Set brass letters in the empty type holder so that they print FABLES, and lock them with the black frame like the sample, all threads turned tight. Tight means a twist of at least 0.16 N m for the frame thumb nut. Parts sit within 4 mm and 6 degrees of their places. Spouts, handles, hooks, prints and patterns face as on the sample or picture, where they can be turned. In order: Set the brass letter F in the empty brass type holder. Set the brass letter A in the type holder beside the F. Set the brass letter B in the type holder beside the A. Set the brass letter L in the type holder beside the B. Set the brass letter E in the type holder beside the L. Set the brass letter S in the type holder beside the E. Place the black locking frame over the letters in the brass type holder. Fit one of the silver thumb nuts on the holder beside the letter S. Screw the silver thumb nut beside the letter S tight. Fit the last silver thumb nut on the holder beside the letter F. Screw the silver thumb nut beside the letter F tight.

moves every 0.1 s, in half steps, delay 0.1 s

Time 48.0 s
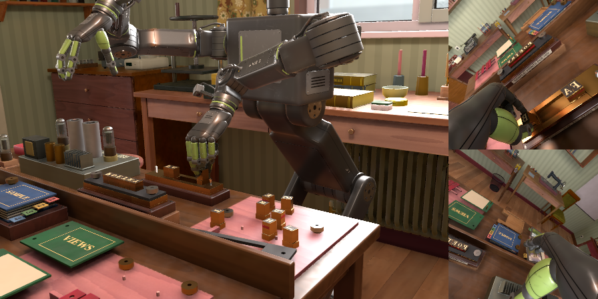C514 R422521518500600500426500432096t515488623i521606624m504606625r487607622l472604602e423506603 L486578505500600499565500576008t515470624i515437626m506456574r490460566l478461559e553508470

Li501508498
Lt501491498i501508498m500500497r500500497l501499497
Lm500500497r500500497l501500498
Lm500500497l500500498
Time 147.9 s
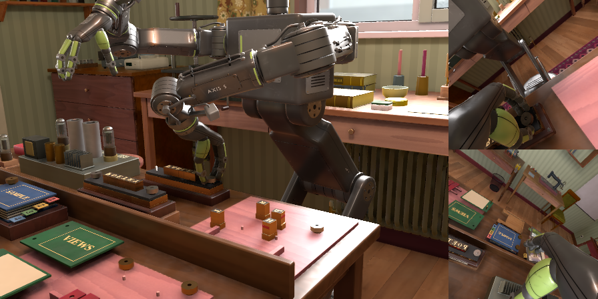C514 R422521518500600500426500432096t515488623i521606624m504606625r487607622l472604602e423505603 L490581500501600500438500421026t515474624i524432626m506433625r490459565l478460559e542512474

hold
L502502500
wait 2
L502502502500506500500t500496500i500506500m501505500
L502502502500514500500
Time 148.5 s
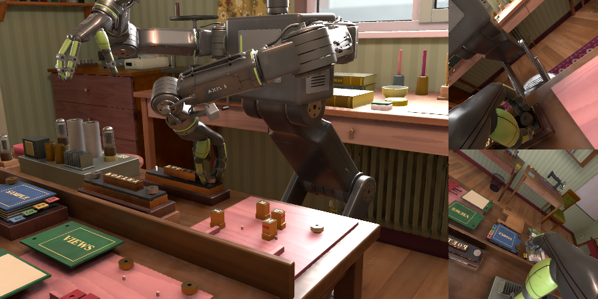C514 R422521518500600500426500432096t515488623i521606624m504606625r487607622l472604602e423505603 L490581500501600500438500422026t515474624i524433626m506433625r490460566l479461559e542512474

L500502502500526500500t500496500i500506500m500502500e480492509
L500502500500536500500t499500500i500502499m500501499
L500502500500550500500t500490498i499506498m499506498r500500499l500500499
L500502502500566500500t501481494i498511496m499511496r500500497l500500497e464488520
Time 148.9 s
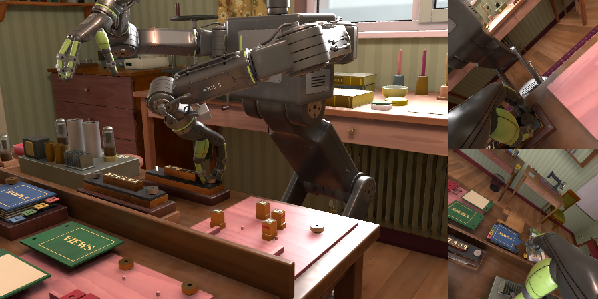C514 R422521518500600500426500432096t515488623i521606624m504606625r487607622l472604602e423506603 L490581500501600500422501437020t515471624i524437626m506436625r490460566l479461559e537512476

L502502502500582502500t502474490i498515495m499513494
L502500502498590502500t501476490m500511495r500500497l501500497e466484520
L502500500498580500500t498477491r500500497l501499498
L502500500500562498500t494478491i497514495l501499498e481482513
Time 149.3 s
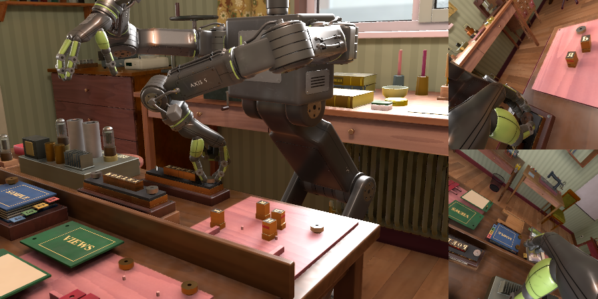C514 R422521518500600500426500432096t515488623i521606624m504606625r487607622l472604602e423506603 L490582500500600500400500492014t522467623i525438625m505439624r491460562l479461556e530509480

L502500500500534500500t491479492r500500497l500500498
hold
L502500500500504500500t489479492r499500497l500500498
L502500500500502500500t488479491l500499498
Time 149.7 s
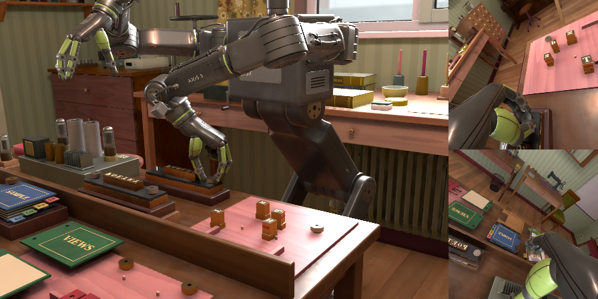C514 R422521518500600500427500432096t515488623i521606624m504606625r487607622l472604602e423506603 L490582500500600500401500513014t524467623i525438625m505439624r491460559l479461554e529508481

hold
Lt495484495i498511497m501508497r500499499
Lt498494498i499504499m500503499r501500500
Lt502500500i500499500m500499500r500500501l500501501
Lt501502500i500497500m500496500
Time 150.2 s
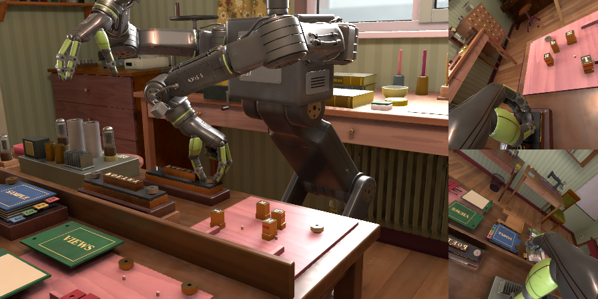C514 R422521518500600500426500432096t515488623i521606624m504606625r487607622l472604602e423506603 L490581501500600500401500514016t523469624i525437626m504439625r490460558l479460552e529508481

Lt501504500i500496500m500494500
Lt496506500i499494499m501493500r500500503l500500502
Lt494505500i499496499r500500504
Lt494503501l500500504
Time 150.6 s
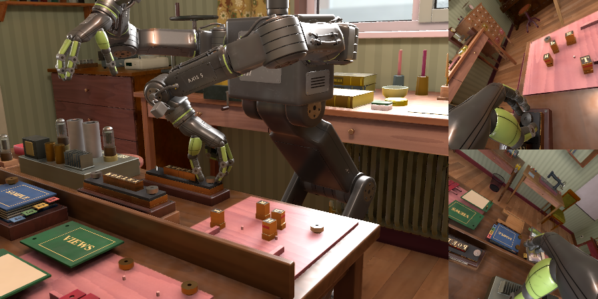C514 R422521518500600500426500432096t515488623i521606624m504606625r487607622l472604602e423506603 L490581500500600500401500514029t520474624i524431625m505431625r490460561l478461554e529508481

Lt496501500m501500500r500500502
Lt497500500r500500502l500500503
Lr500500502l501500502
L502500502r500500502
L502496500r500500502l501500501
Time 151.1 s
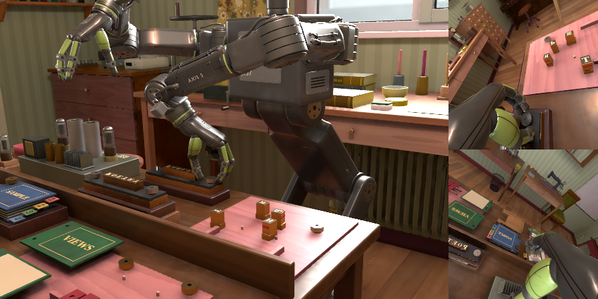C514 R422521518500600500426500432096t515488623i521606624m504606625r487607622l472604602e423506603 L490581500500600500401500514030t515475624i524431625m506431625r490460564l478461558e529508481

L502484498r500500502l500500501
L507472495500498500500
L522468482500484500500
L539472467500468500500
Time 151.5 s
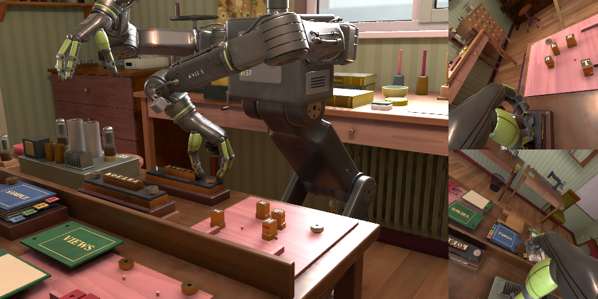C514 R422521518500600500426500432096t515488623i521606624m504606625r487607622l472604602e423506603 L490578500500600500401500513030t515475624i524431625m506431625r490460566l479461559e530506480

L552480453500444500500e569486466
L559488444500424500500e582490464
L560496442500412500500e590502466
L559500448500408500500e593508470
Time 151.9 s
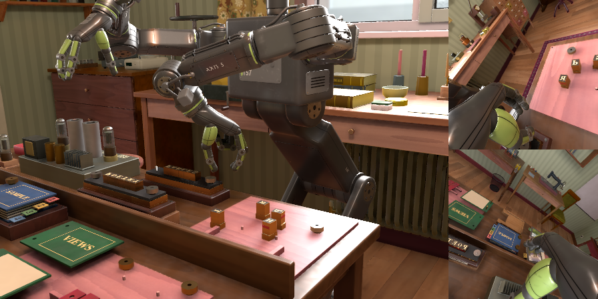C514 R422521518500600500427500432096t515488623i521606624m504606625r487607622l472604602e423506603 L502573489500600500406500467030t515475624i524431625m506431625r490460566l478461559e549504472

L553500453500406500500e596508477
L549500454500404500500e597506483
L547500456500404500500e599502492
L547500456500404500500e604500499
